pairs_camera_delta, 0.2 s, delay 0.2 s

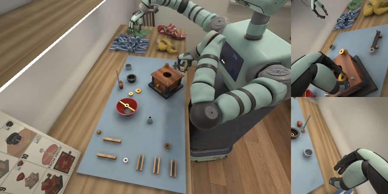R -55 -404 870, 0 65 76, -94 27 -23, 17, tips 12 24 105, 18 54 105, 3 54 105. L 185 -140 717, -1 66 75, 81 44 -38, 8, tips 12 -24 104, 13 -52 105, 6 -37 53. Camera 594, 0 -66 -76

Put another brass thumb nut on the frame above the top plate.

R: position x=+0 y=+0 z=-1 grip=+1 thumb thumb_x=+0 thumb_y=+0 thumb_z=+0 index index_x=+0 index_y=+0 index_z=+0 middle middle_x=+0 middle_y=+0 middle_z=+0 | L: position x=+2 y=+3 z=+16 rotation rx=+0.4 ry=-0.6 rz=-0.8 grip=-8 thumb thumb_x=+1 thumb_y=-11 thumb_z=-3 index index_x=+2 index_y=+11 index_z=-3 middle middle_x=+0 middle_y=+0 middle_z=+0
